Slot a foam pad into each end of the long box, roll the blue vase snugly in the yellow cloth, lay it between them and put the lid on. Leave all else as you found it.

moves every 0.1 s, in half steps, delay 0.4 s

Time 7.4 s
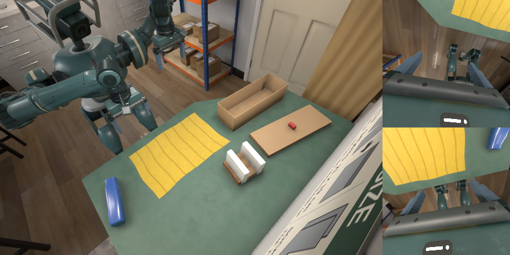C552 R437625357499600501423500436110e365583338 L469613429500600500423500436110e471566502

hold
R500496500 L500496500
R500482500e500482500 L500482500e500482500
R500464500e500464500 L500464500e500464500
R500450500e500454500 L500452500e500454500
R500448500e501454503 L500448500e498454499
R500450500e499454502 L500450500e498454499
R500458500e500456500 L500456500e500456500
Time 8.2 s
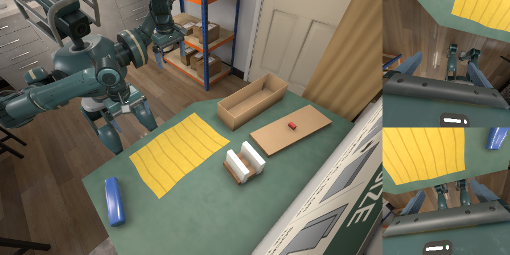C552 R437622357499600501423500436110e365582338 L469610429500600500423500436110e471565502

R500458500e500456500 L500458500e500456500
R500462500e501460498 L500464500e502458501
R500474500e499468497 L500476500e504466501
hold
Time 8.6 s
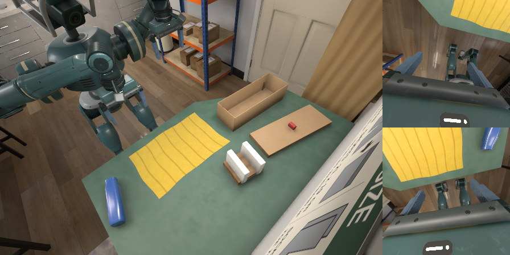C552 R437612357499600501423500436110e365572338 L469599429500600500423500436110e471555502

hold
L500500500
hold
hold
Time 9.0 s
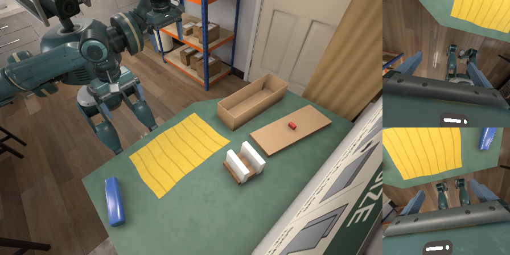C552 R437605357499600501423500436110e365563338 L469593429500600500423500436110e471546502

hold
B502503499
B505508497
B508513494
B511517493
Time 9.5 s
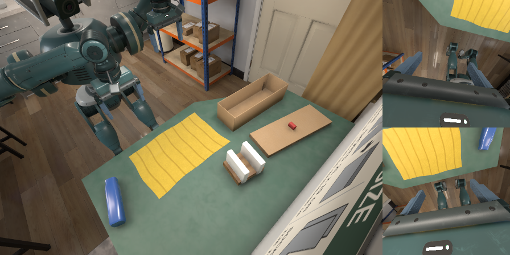C552 R437605357499600501423500436110e365563338 L469593429500600500423500436110e471546502

B513521491
B515525489
B517528488
B520531487
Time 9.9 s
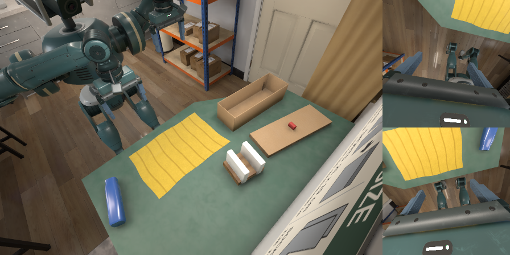C552 R439605357499600501422500437110e367563338 L473593428500600500423500437110e475546502

B521533486
B522535485
B523536485
B524538484
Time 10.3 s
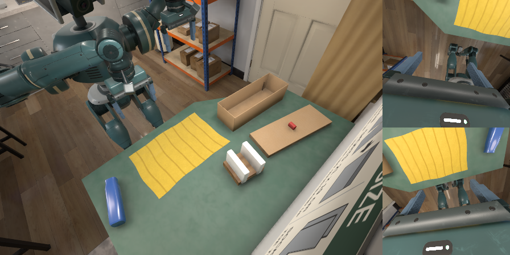C552 R449605356499600501421500439110e376563340 L484593427500600500421500439110e488546500

B525538484
B524538484
B523537484
B523536484
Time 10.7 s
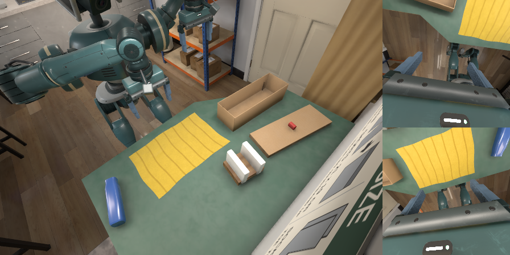C552 R462605355499600501418500443110e389563341 L500593424500600500418500442110e508546497

B522534485
B520531487
B518529488
B516525489
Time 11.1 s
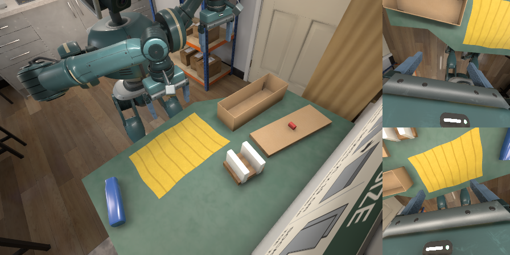C552 R477605353499600501415500447110e403563343 L518593419500600501416500446110e530546492

B514522490
B511518492
B508514494
B506509496
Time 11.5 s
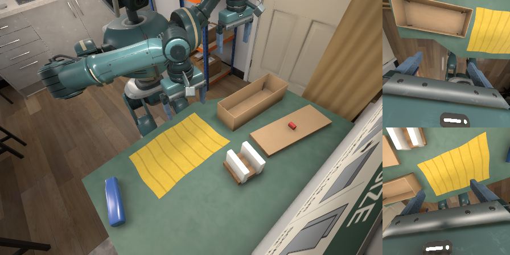C552 R489605350499600501413500450110e415563343 L533593415500600501413500450110e547546488

B503504498
hold
hold
hold
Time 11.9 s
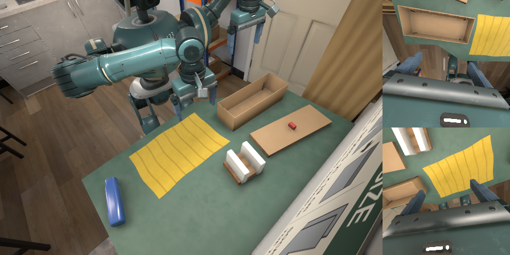C552 R496605348499600501412500452110e422563344 L542593412500600501412500452110e558546484

hold
hold
hold
L504498501497498501500
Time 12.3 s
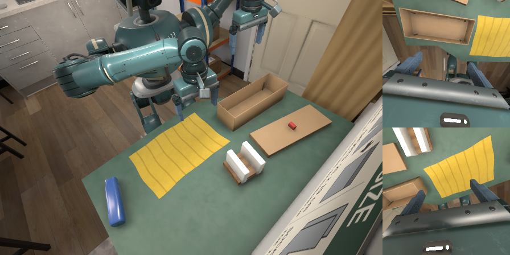C552 R497605348499600501412500453110e422563343 L543593412500600500412500452110e559546484

L512496502495494503500
L522494503494492504500
L528494505491488508500e507518523
L534492507488486511500e507524532
L541492509486482512500e510534535
L549496510483480513500e515546538
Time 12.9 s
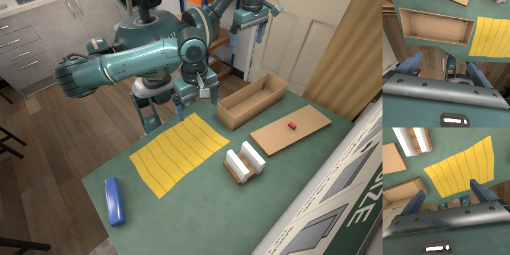C552 R497605348499600501412500453110e422563343 L544592412499600499413498451110e560547485

L555500511482480517500e517554539
L559504513481478521500e518562537
L560510511480478523500e519568531
L558518508479478525500e521576526
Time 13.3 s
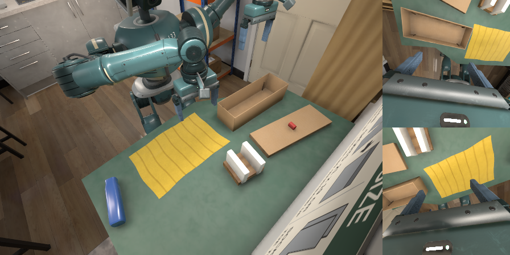C552 R497605348500600501412500453110e422563343 L551591413492599490419488443110e562553491

L558528504481480527500e524586518
L554538496482484530500e525594506
L547548484483488532500e525596493
L539556470483490532500e526592479
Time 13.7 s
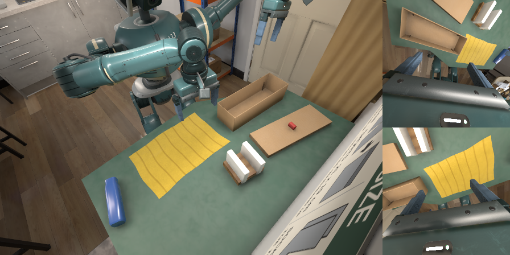C552 R497605348500600501412500453110e422563343 L563592415480595474432468434110e566566499

L527560456486494531500e524594464
L511560440490500530500e526588445
L495562423492506531500e524582426
L479560403495510528500e522578406
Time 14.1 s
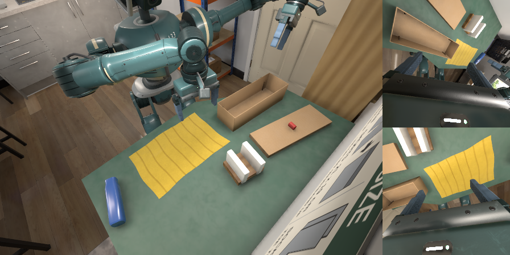C552 R497605348500600501412500453110e422563343 L574599414464583459450445433110e571585500

L461554391498516525500e515564394
L442544387501520517500e511540386
L428534384503522511500e504524382
L414524380505526504500e497510373
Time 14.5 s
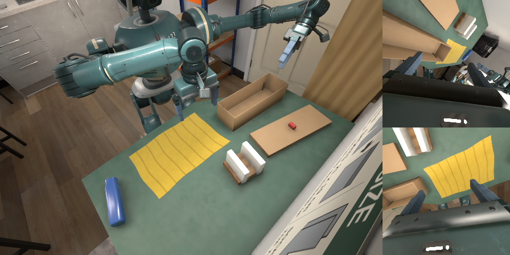C552 R497605348499600501412500453110e422563343 L577611402446569452465430438110e576604489

L406516386508526496500e489492370
L399508394507528490500e482474372
L399506403510526482500e473460380
L407506416510524474500e466448388
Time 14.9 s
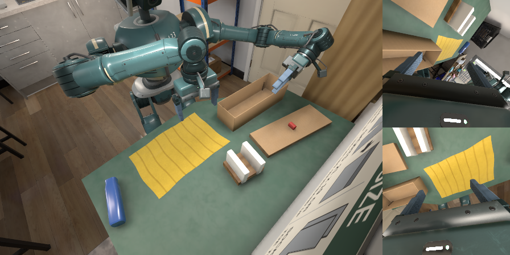C552 R497605348499600501412500453110e422563343 L565620378430561462466425442110e578614465

L421506426510522470500e460440401
L442508439507518464500e459436413
Re500500500 L467508452505514464500e461436433
L488508460506512462500e460434447
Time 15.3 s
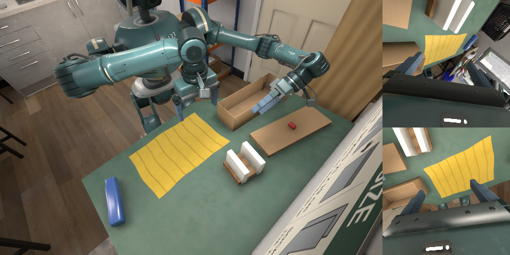C552 R497605348499600501412500453110e422563343 L544623355429568481450432446110e574610437

L506506468506508462500e462442456
L519502473503506463500e465446466
L528498478503504465500e468452475
L533492481502502467500e471458480
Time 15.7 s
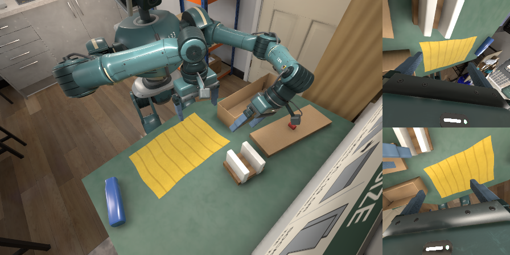C552 R497605348499600501412500453110e422563343 L531625342447584494428451451110e565596418

L535488484502500469500e472460483
L535486488502500473500e475462488
L532484491501500477500e478468489
L528484492500500481500e483476493
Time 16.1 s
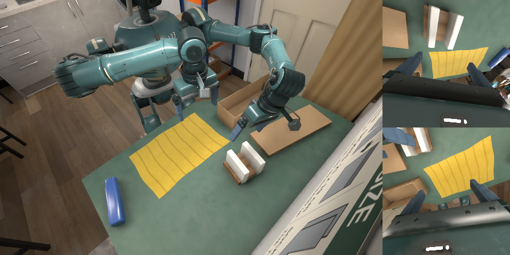C552 R497605348499600501412500453110e422563343 L534625336471596499415474454110e557585411

L521486494499500485500e487482494
L516488497500500487500e490486497
L509492499e493492496
hold
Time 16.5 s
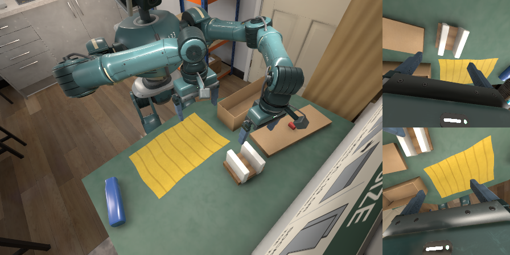C552 R497605348499600501412500453110e422563343 L541622333491600500412492454110e552577408

hold
R491506495500500500470 L500512500500500500460
R477514486 L501526498501500498460
R456526473500502500500 L501550498501500498460
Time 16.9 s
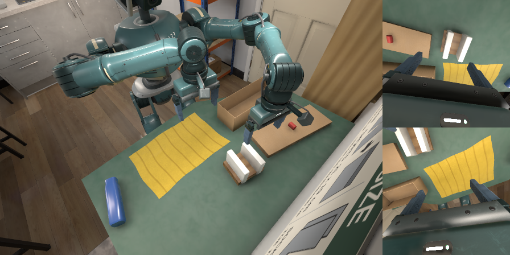C552 R497605348499600501412500453110e422563343 L545620332500600500411500454110e549574407

R438534463 L499568497500500500460
R424542455500504500500 L501578498500498500460
R419546451 L501576498500498500465
R417548450500504500500 L500556500
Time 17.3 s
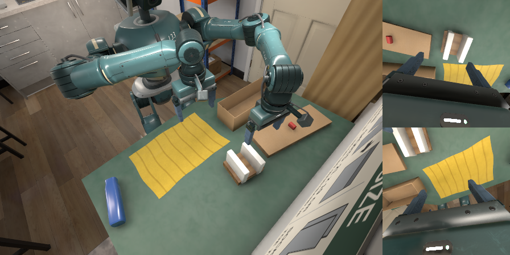C552 R495607347499600501412500453097e420564342 L545622332500600500411500454100e550575407

R417548452e416524494 L500534500
R415548452500504500500e418526499 L500516500
R417546450
R418548448499504502500
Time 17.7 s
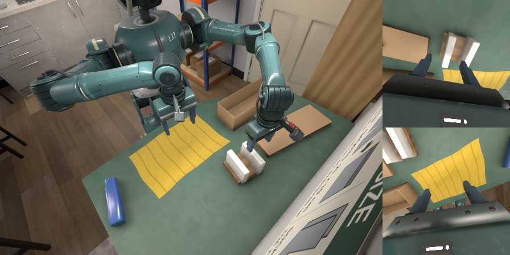C552 R480615338500600500411500455080e405570338 L545637331500600500412500453064e552582406

R417548450
R417546450500504500500
R417546450
R417546450500504500500e441522521
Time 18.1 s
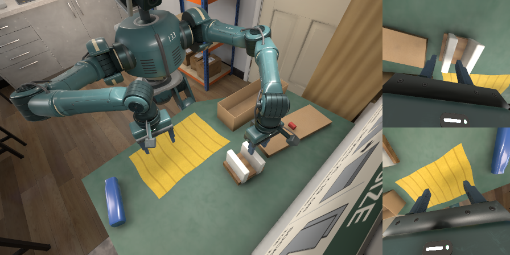C552 R462625327500600500410501457080e387576337 L545642331500600500412500453047e552584406

R417548450
R419546451499502502500
R419546451499504502500
R423544452
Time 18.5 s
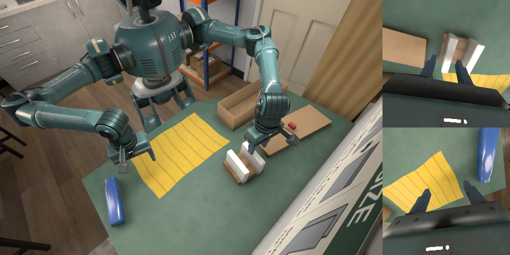C552 R444635317500600501409501459080e372584340 L545642331500600500412500453047e553584406

R429540458498504499500
R451528470
R470518482
R486508491
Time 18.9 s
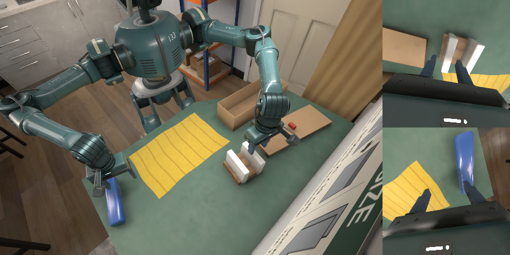C552 R426645306500600501408500462080e361588345 L545642331500600500412500453047e553584406

hold
hold
hold
L496506499
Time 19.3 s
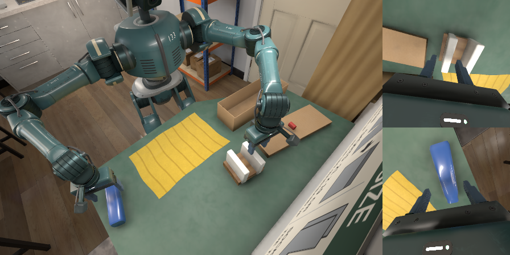C552 R415652299500600500407500463080e357591348 L545642331500600500412500453047e553584406

L492514498498502499500
L492528499
L494534500500500500500
L496532499
L498522499
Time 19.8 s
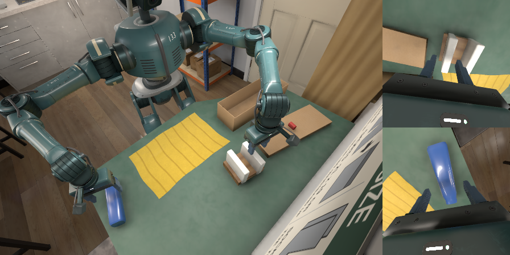C552 R414652299500600500407500463080e356592348 L544642331500600500412500453047e552584406

L500512500
hold
hold
L500500500500500500497
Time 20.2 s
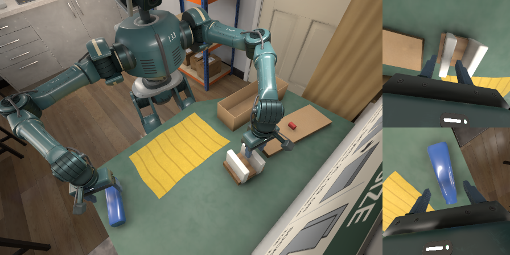C552 R414652299500600500407500463080e356592348 L543648331500600500411500454047e553587406

hold
L500500500500500500497
hold
L500500500500500500497
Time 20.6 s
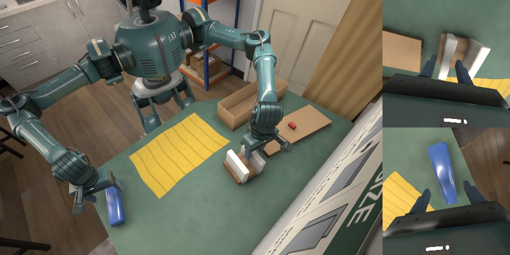C552 R414652299500600500407500463080e356592348 L543650331500600500411500454047e553588406

hold
L500500500500500500497
hold
L500498500500500500497
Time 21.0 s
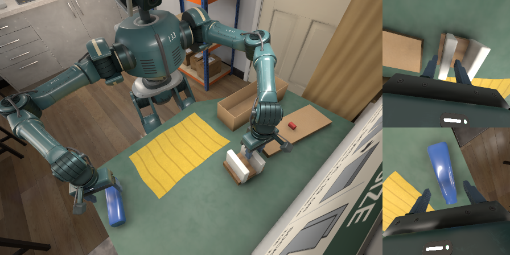C552 R414652299500600500407500463080e356592348 L543650331500600500411500454041e553588406

hold
L500500500500500500497
hold
L500500500500500500497
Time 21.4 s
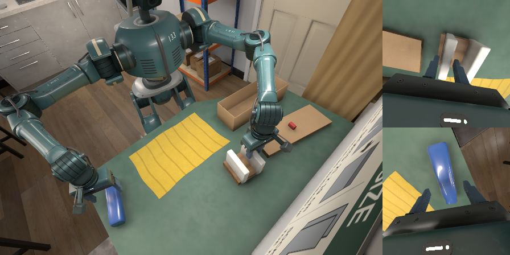C552 R414652299500600500407500463080e356592348 L543650331500600500411500454035e553588406

L500500500
L500500500500500500497
hold
L500500500500500500497
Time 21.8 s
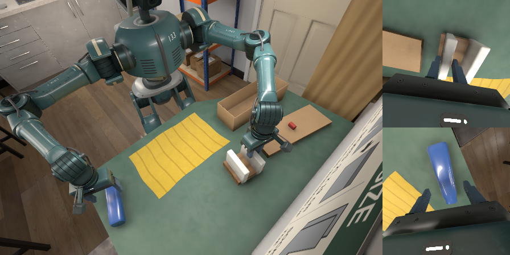C552 R414652299500600500407500463080e356592348 L543650331500600500411500454029e553588406

hold
L500500500500500500497
hold
L500500500500500500497
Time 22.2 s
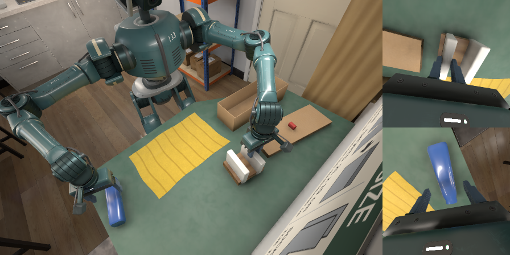C552 R414652299500600500407500463080e356592348 L543650331500600500411500454023e553588406

hold
hold
L500490500500500500497
L500476500
L499452502
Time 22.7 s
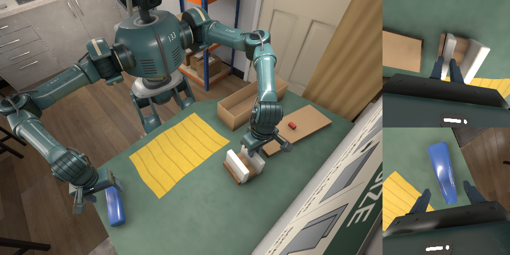C552 R414652299500600500407500463080e356592348 L543650331500600500411500454018e553588406

L498432506
L495422523500498500500
L489422547e528448543
L486436569500496500500e542450560
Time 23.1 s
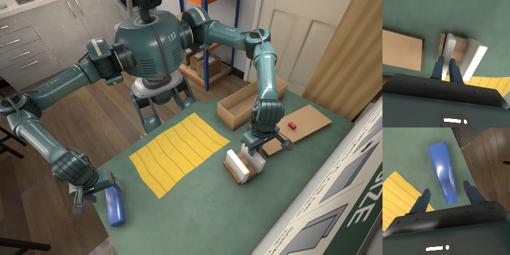C552 R414652299500600500407500463080e356592348 L543646331500600500411500454016e553587406

L484452583e547462570
L481468591499496502500e548474574
L480480596501494503500
L480490596502492501500
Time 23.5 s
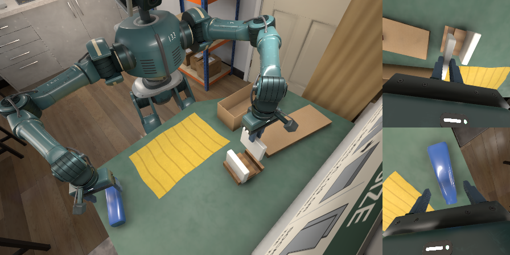C552 R414652299500600500407500463080e356592348 L542631338501600499412500453016e556578411

L480494596502494501500
L479498598502494501500
L479500598502494501500e527498574
L482502589e520498567
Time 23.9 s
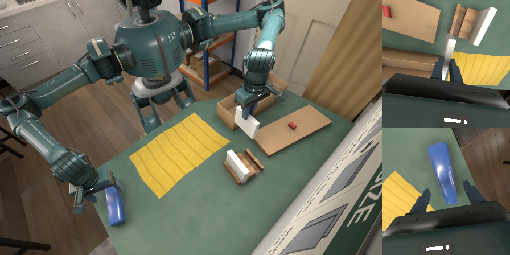C552 R414652299500600500407500463080e356591348 L538625358500600499414500449016e566572426

L483502579502496501500e517502558
L488502557e512504542
L493500536
L497500516502498501500
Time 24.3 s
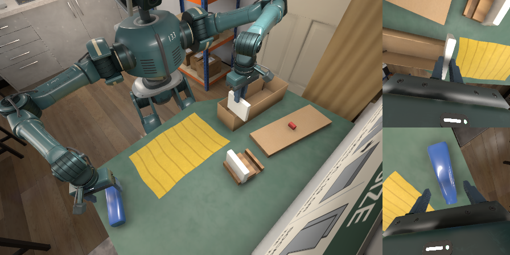C552 R414652299500600500407500463080e356592348 L534624378501600499416500446016e573571442

hold
hold
hold
L490506493500502500500
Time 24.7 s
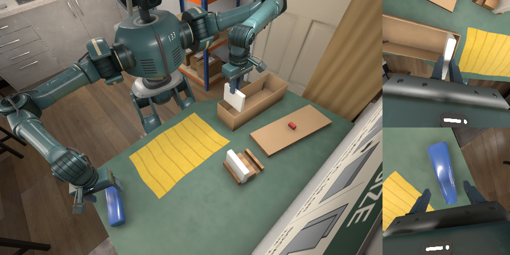C552 R414652299500600500407500463080e356591348 L532624389501600500417500444016e575571451

L481514488
L480528485
L481542488
L488554492
L495556496
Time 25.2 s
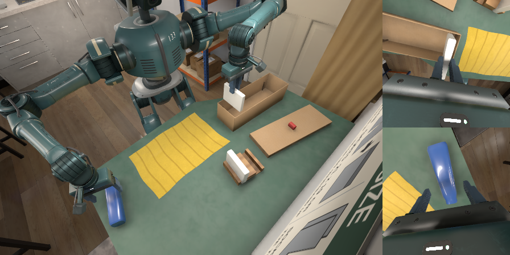C552 R414652299500600500407500463080e356591348 L532625389500600500417500444016e575571450

L499556497e501516490
L500556500
L500544500
L500532500
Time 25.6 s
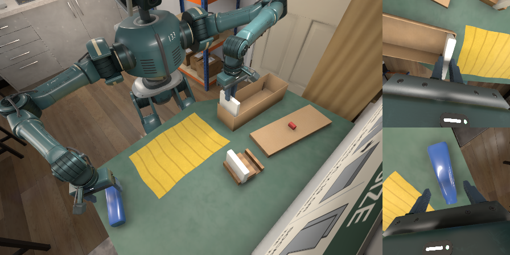C552 R414652299500600500407500463080e356591348 L528633386500600500417500444016e575574445

L500518500
L500506500500500500524
hold
hold
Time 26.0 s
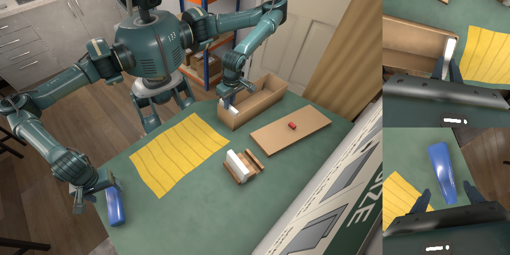C552 R414652299500600500407500463080e356592348 L528644386500600500417500444016e575578444

hold
L500500500
hold
hold
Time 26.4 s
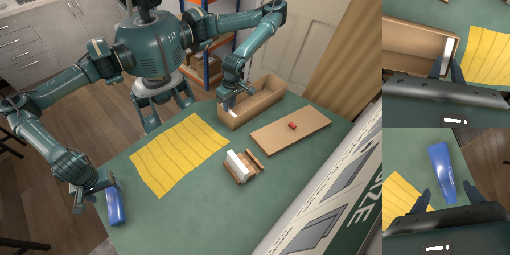C552 R414652299500600500407500463080e356592348 L528646386500600500417500444027e575579443

hold
L500490500
L500480494500502500506
L500478466
L500484435500504500500
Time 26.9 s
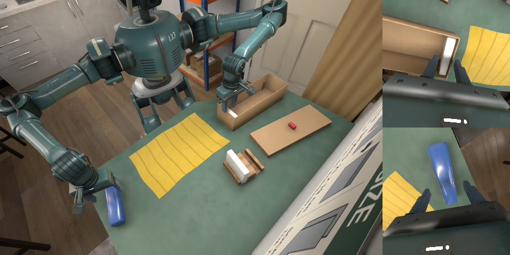C552 R414652299500600500407500463080e356592348 L528646386500600500417500444040e575579443

L501492412502504501500
L501498404500504500500e467496426
L500500401500504500500
L501500399500506500500
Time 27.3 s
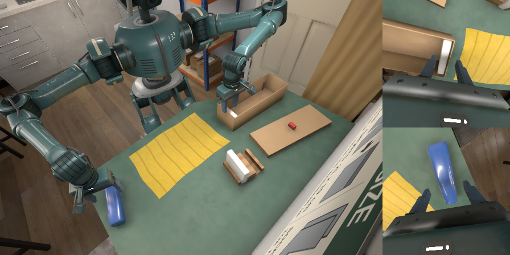C552 R414652299500600500407500463080e356592348 L528643382500600500416500445046e575578442

L501502398498506499500
L501502398498506499500
L503500400
L503500400498504499500
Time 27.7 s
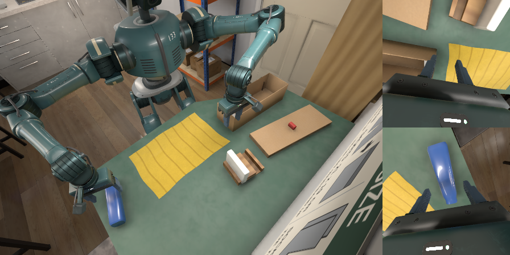C552 R414652299500600500407500463080e356591348 L527642361500600501415500448046e568577426

L503502406498504499500
L501502418498504499500
L502502442498504499500
L501500465
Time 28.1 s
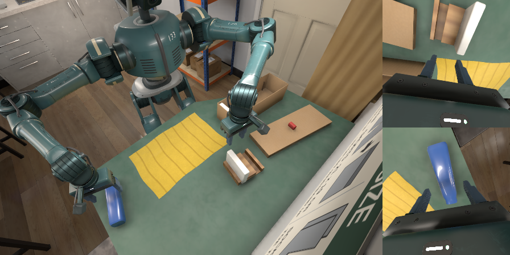C552 R414652299500600500407500463080e356591348 L527642340500600501413500451046e557580411

L501500484
hold
hold
hold
